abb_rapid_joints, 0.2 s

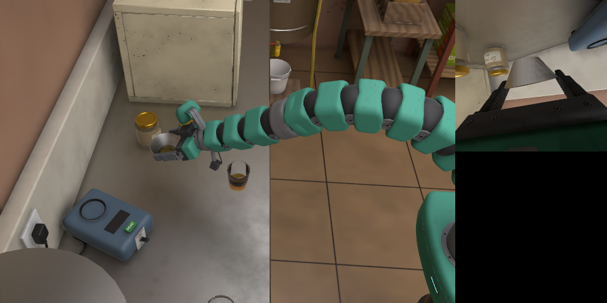R joints 35 19 -14 19 -13 -5 27, 835 -273 148, 84 -24 -48, 27 96 0, 95. Torso joints 331. Camera 622 628 1075, 3 -69 -72, -100 -6 2
MoveAbsJ [34.5,18.7,-13.7,18.9,-12.5,-5.4,27.0], vmax, fine, tool0;
g_MoveTo 94.8;
Set_torso [330.7];

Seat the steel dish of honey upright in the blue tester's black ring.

MoveAbsJ [33.5,20.1,-14.6,16.6,-11.4,-3.9,25.9], vmax, fine, tool0;
g_MoveTo 85.0;
